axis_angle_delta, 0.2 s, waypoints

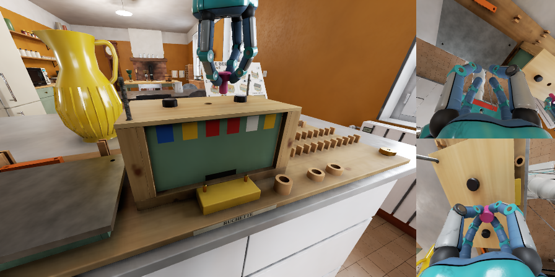R 414 -132 204, 17 -13 -98, -56 81 -20, 19, tips 0 -13 121, 16 0 122, 0 20 123, -16 0 122. L 409 167 260, 1 0 -100, 97 -22 1, 22, tips 0 18 123, 18 0 123, 0 -18 123, -18 0 123. Base. Head -17 24. Camera 165 -27 208, 87 -27 -41, -30 -96 0

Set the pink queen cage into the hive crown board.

right position: 2.2 1.7 -1.1; rotation: 0.38 -0.72 0.59 0.9; gripper: 0.5; thumb: 0.0 1.8 -1.1; index: -3.1 0.3 -2.2; middle: 0.0 -3.4 -2.4; ring: 3.1 0.3 -2.2
left position: 0.0 0.0 0.0; thumb: 0.0 0.0 0.0; index: 0.0 0.0 0.0; middle: 0.0 0.0 0.0; ring: -0.1 0.0 0.1
base: 0.0 0.0 0.0
head: 0.1 0.0
